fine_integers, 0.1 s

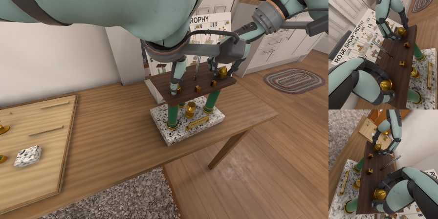R 621 -162 193, 0 0 -100, 12 99 0, 24, tips 12 20 104, 20 56 105, 5 57 105. L 555 -27 193, 0 0 -100, -98 21 0, 23, tips 13 -21 104, 20 -55 105, 6 -57 105. Base. Head 0 21. Camera 319 -1 369, 67 0 -74, 0 -100 0
62107,-16160,19260,1932,31341,-32,2362,1237,2038,10408,1964,5625,10485,545,5694,10511,55461,-2740,19254,-19736,24439,53,2272,1276,-2075,10373,2030,-5547,10461,580,-5667,10497,0,0,0,-12,3740

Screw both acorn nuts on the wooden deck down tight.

62128,-16151,19185,4386,31106,-22,1977,1337,2237,10408,1964,5625,10585,545,5594,10511,55475,-2831,19194,-17870,25834,74,470,1376,-3775,9973,1930,-4847,10261,480,-4867,10197,3,-13,-2,-5,3746
